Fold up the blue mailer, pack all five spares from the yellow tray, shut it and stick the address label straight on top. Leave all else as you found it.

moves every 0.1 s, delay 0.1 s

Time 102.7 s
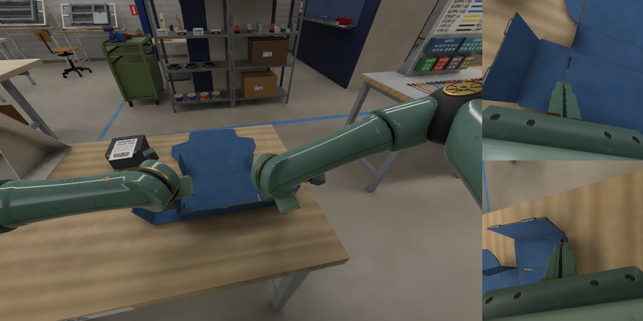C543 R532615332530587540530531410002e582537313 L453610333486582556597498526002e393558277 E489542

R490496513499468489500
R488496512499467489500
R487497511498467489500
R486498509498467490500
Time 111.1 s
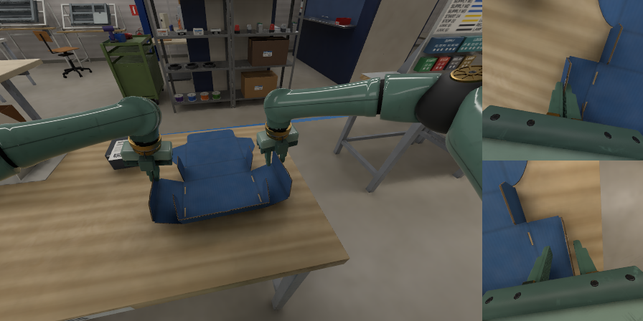C543 R528607362509599513597488523038e579532313 L435604341481598507596517522002e398544283 E489542

R489505495492500524540 L497503498501500496540
R490506496492500529523 L507502500502500487537
R488507496492500529523 L513505501503500475540
R483513495493500524500 L512506501505500470500
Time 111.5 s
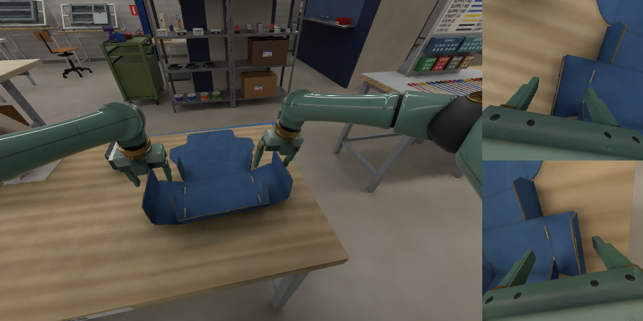C543 R524609360479598504595520523100e588540311 L434607341495599509598502522080e392548279 E489542

R481520495495500518500e504525497 L513506502506500470511e480524478
R489515497498500510500 L517513503505500475500e489523484
R497505499 L519520504503500482500
L512515502502500490500
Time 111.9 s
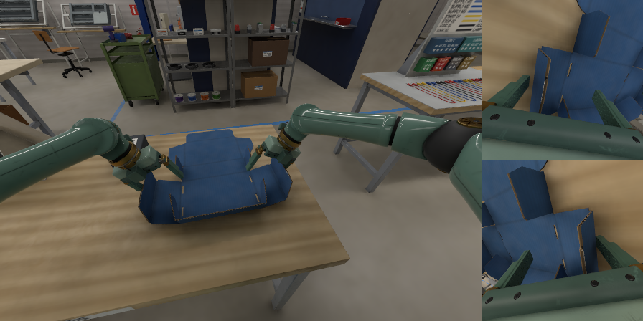C543 R518615359454588496586546520110e592550309 L441611342536592516590461520110e385559270 E489542

L505505500501500496500
hold
hold
hold
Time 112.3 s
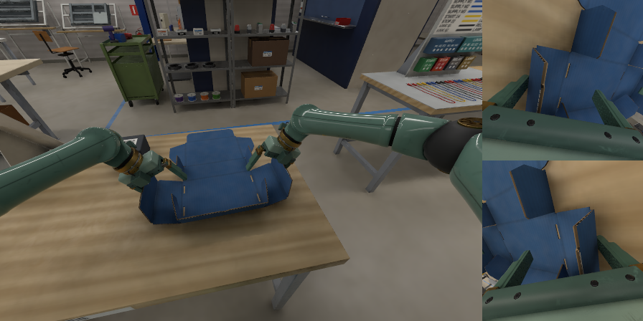C543 R518616359453588497586546520110e592550309 L443615343544588517586453520110e386563269 E489542

hold
R500499498 L501500499
L501499498
hold
hold
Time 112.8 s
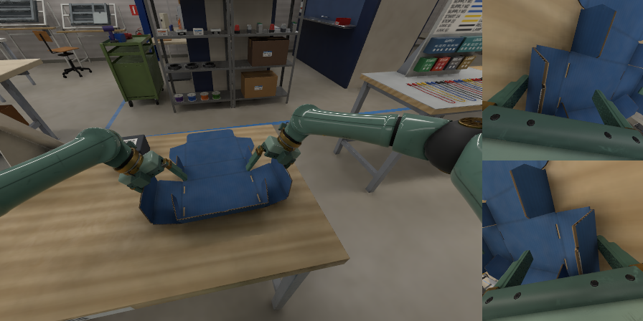C543 R518615358453588497586546520110e592550309 L444614342544588517586453519110e385563269 E489542

hold
R498501500 L502502502
R496501501500501500500 L505502504
R491491500500501499500 L511492504500501501500
R485481497501500497496 L515481504499501503496
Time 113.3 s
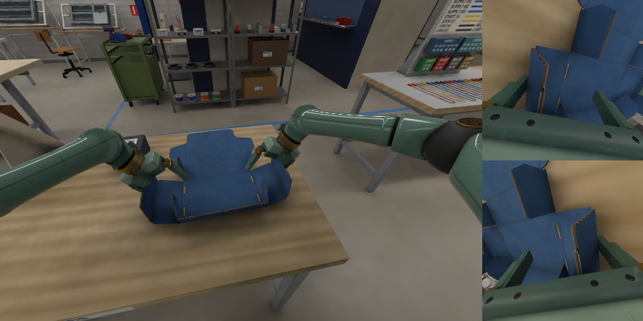C543 R517616359453588497586546520110e591550310 L444615343544588517586453520110e386563270 E489542

R480478495501500495500 L520478504499500505500
R477482494501500494492 L523481504499500506492
R474487494501499493500 L525487505498500507500
R476492494501499494508 L524493505499500506508
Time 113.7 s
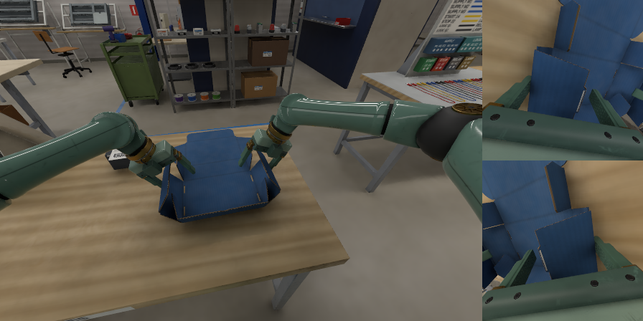C543 R509608357460591498590540520099e586544312 L452607345538591516589460520098e392558277 E489542

R495498498501500499500e496495501 L505498500500500501500
R516504503500500505503e516504495 L484503496501500496503
R524509505499500507500 L476509494502500493500
R523513504498500507500 L479513494502500493500
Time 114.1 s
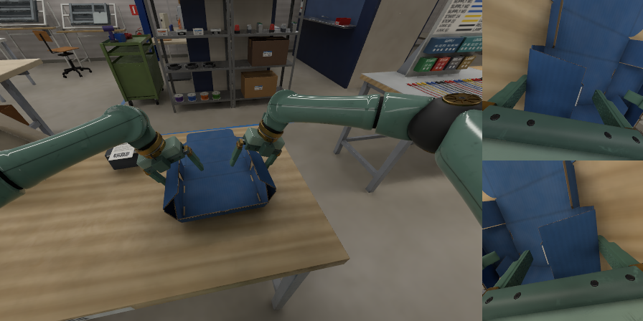C543 R506607357463593499591536521110e583542313 L456606346534593515591463520110e394557278 E489542

R514509502 L487509497
L495503499500500499500
hold
R500500500
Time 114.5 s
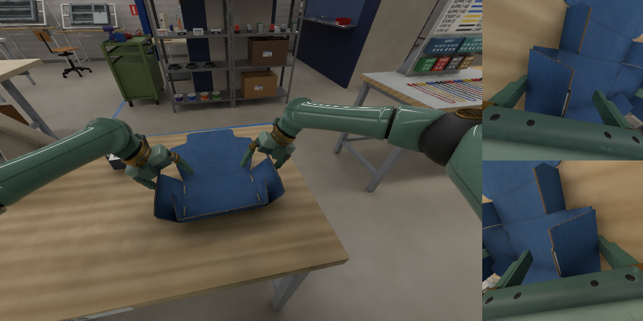C543 R513611358456590497588544520110e589547311 L448610344541590516588456519110e389561273 E489542

R500500500
hold
R505495500 L496495498
R520484502 L481483493
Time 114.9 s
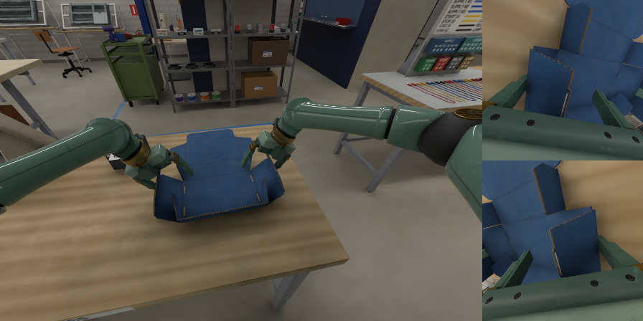C543 R513611358456590497588544520110e589547311 L448610345541590516588456519110e389561273 E489542

R530470502500501501500 L470469490500498499500
R527457499498505500500 L473458493498492500500
R516454495495511498500e513472492 L482456499496484501500
R498469488491522496500e502471497 L494470508494474502500e500473505
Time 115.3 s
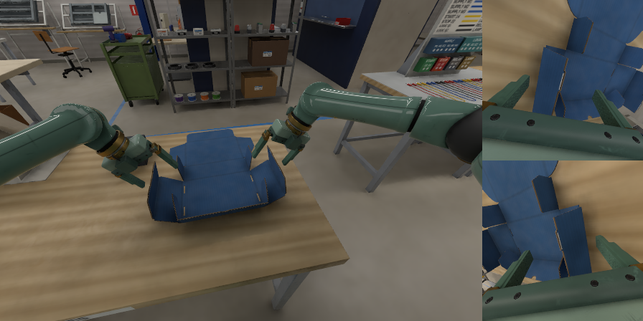C543 R523599359455590498588544517110e596542307 L438598342541590518586456525110e382555268 E489542

R482484482487530494500e492474501 L504485514492466503500
R474492480486533494500e485477504 L509492517492463504500
R473495480486533494500e481478505 L510495517492463504500
R473497479486533494500e476476506 L511497517492463503500
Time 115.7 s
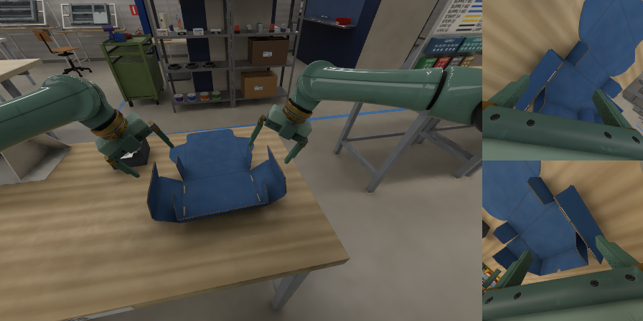C543 R518590352462592500589537473110e594530307 L439589347527593524566464566110e386544273 E489542

R472497479486533494500 L511498517493463503500
R472496478486533494500 L511498516493462504500
R472497477486533494500 L511502516493463504500
R470499477486534494500e469487504 L510512518493464503500
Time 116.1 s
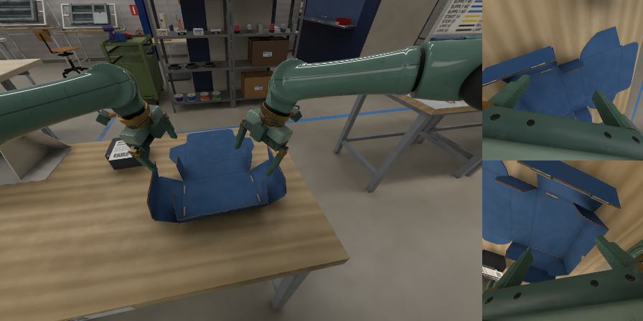C543 R506589343470595497565518427110e583520309 L444589355509597523520476595110e398536282 E489542

R467506477487530494500e471499506 L506526519494469502500
R463519476491522496500e466508509 L500543517497482501500
R461531476495513498500 L496548513
R461538477498506499500 L497530506
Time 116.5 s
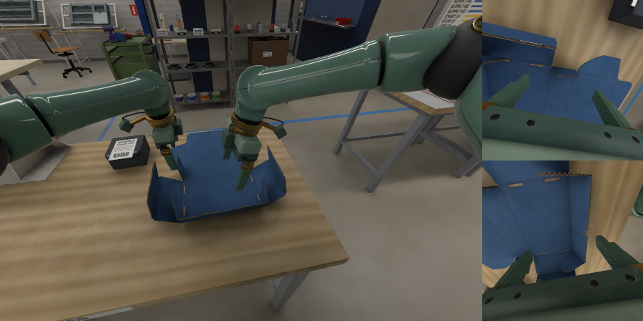C543 R491593333476597492528499404110e568518312 L446600363497599515479485597110e414539290 E489542

R467536480
R483520489500500501500
R496505497
L500500499
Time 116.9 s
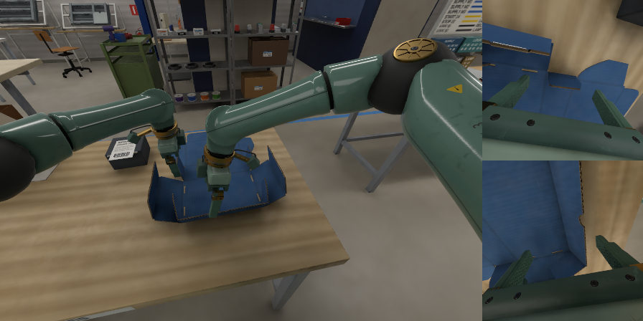C543 R478607326476597491523496403110e556524314 L445608365497599515479484596110e417544291 E489542

hold
R500505500 L500503500
R500520500 L500512500
R501534500e493519504 L501521500
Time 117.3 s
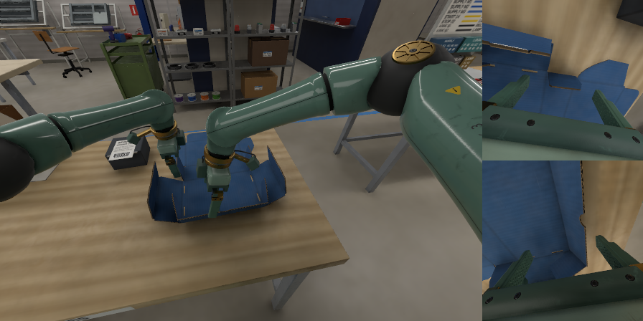C543 R478607326476597491523496403110e556525315 L445608365497599516479484596110e416545291 E489542

R501539500e492523504 L501525501
R501535499e494522503 L500522501
R500521499e496513501 L500511500
R501510499 L501503498500500501500
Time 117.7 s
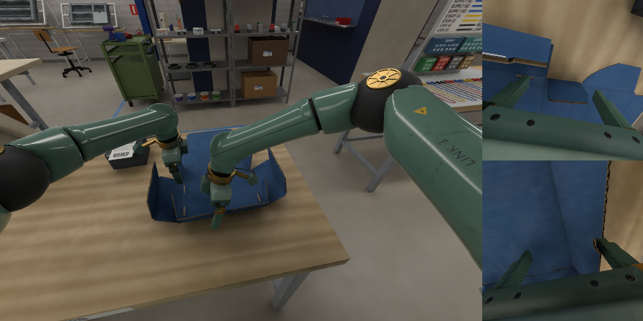C543 R478621326476597490523496403110e553534316 L445617365497599515479484596110e418550291 E489542

R500505499 L501500495
R500505500500500500488 L502500492500500500500
R500505503 L502499491
R500505504499500499487 L501497489
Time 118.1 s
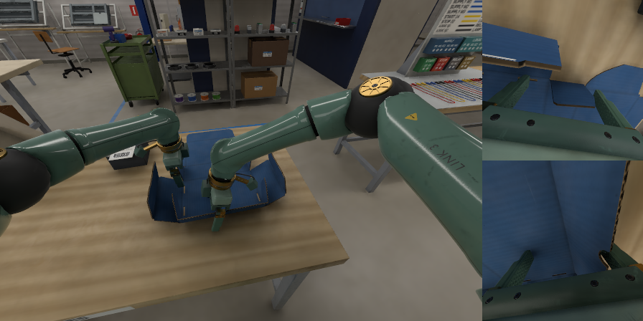C543 R478625327475597492523498403098e552536316 L446619363496599515479484596110e417550291 E489542

R499504506 L502490487498499499500
R499504506498500500489 L502484483496498499500
R498505508 L504483480492499498500
R499505507 L505483478489499497500
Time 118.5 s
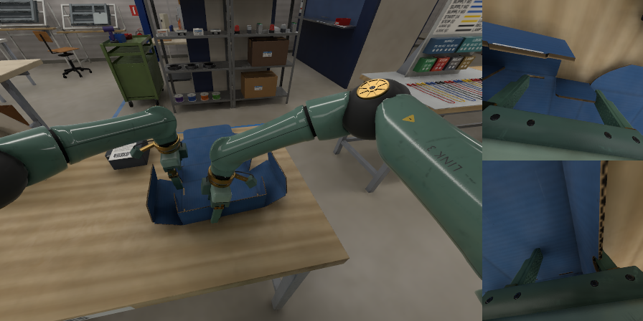C543 R477625328475597492523498403072e552537316 L446615358497599514477486596110e411547290 E489542

L506485476487498497500e499486499
L506487475486498497500
L506490475485499496500
L506493475486499496500
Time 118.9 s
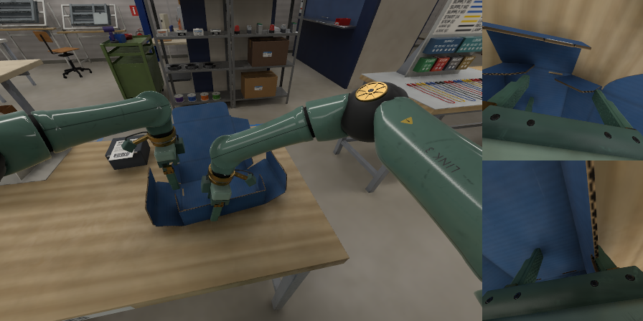C543 R477625330475596492523498403073e552538317 L448607349500600499474501597110e410541289 E489542

L506500475491498498500
L505506477497499500475
L504512482501499500500
L503514488502500500500
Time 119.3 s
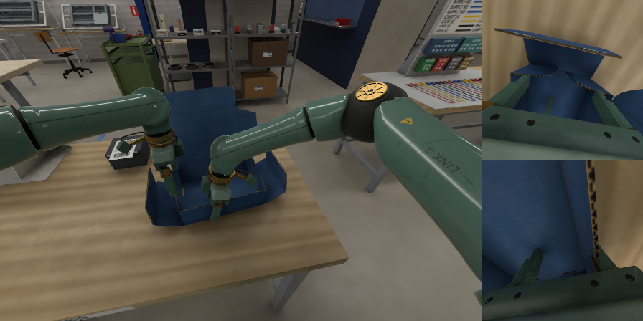C543 R477625330475596492523498403073e552538317 L450604340503599489473511596110e407539288 E489542

L501509494
hold
hold
hold
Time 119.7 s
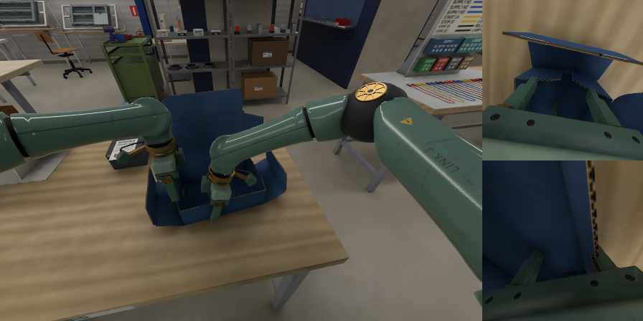C543 R477625330475596492523498403073e552538317 L451607336502600493473507596085e404539287 E489542

hold
L500506500496499499487
hold
L501507499501500500500
L500508500505500501494
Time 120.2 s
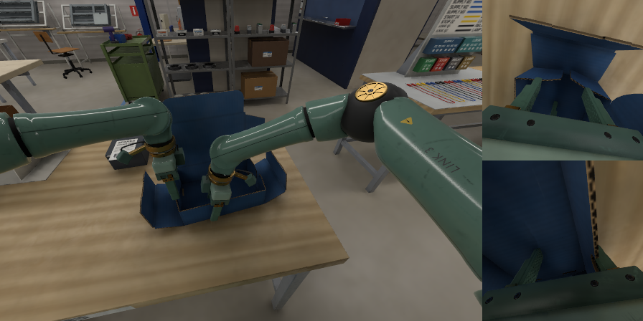C543 R477625330475596492523498403073e552538317 L452607336503600491472509596071e404539287 E489542

L500507500504500501500
hold
L500504500
hold
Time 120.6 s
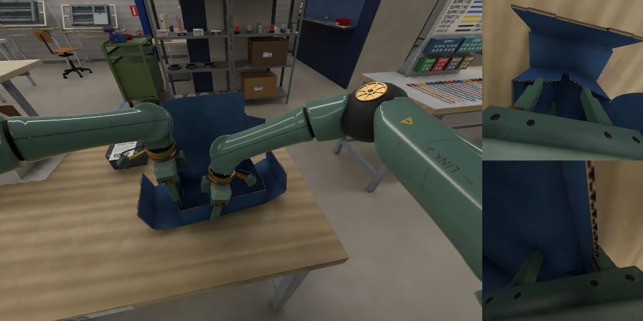C543 R477625330475596492523498403073e552538317 L452608336500600498472502596065e402539286 E489542

hold
R502484494499500499537
R505462487e510469497
R505446490e512463495
R506443500e514465493
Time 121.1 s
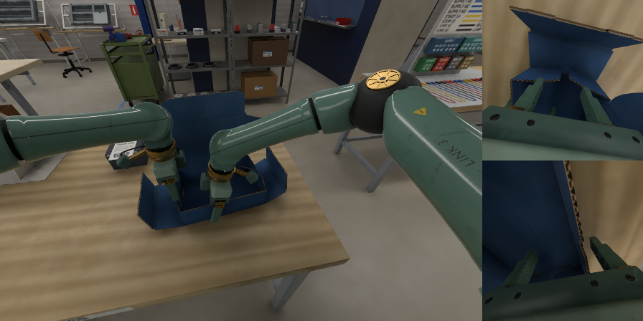C543 R478618327476597492523498403106e554531315 L452608335501600498472502596065e403539285 E489542

R515448513
R524455523500497500500
R533464528503490502500
R536474528507481504500
